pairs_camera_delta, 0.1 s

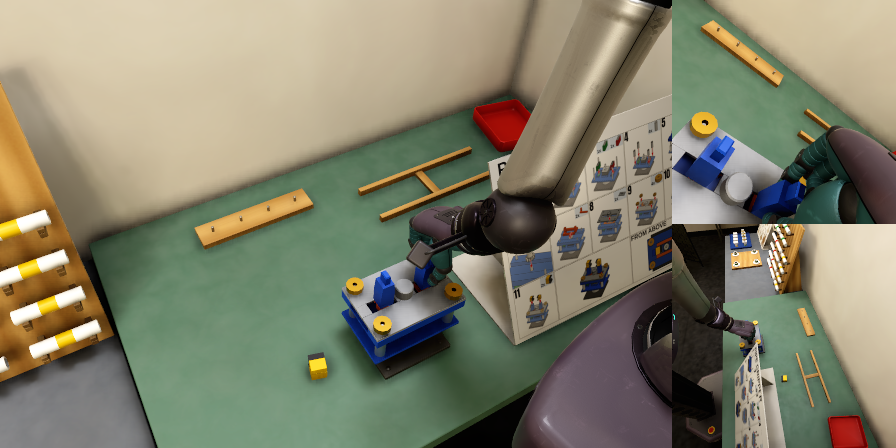R 131 65 847, 0 68 73, -44 -66 61, 9, tips 16 30 124, 16 62 126, 6 45 63, -10 43 56, -22 42 51. Camera 807, 0 -68 -73

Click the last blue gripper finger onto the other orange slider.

position x=+0 y=+0 z=+0 grip=+6 thumb thumb_x=+0 thumb_y=-5 thumb_z=+0 index index_x=-1 index_y=+5 index_z=+0 middle middle_x=+0 middle_y=+0 middle_z=+0 ring ring_x=+0 ring_y=+0 ring_z=-1 little little_x=+0 little_y=+0 little_z=+0
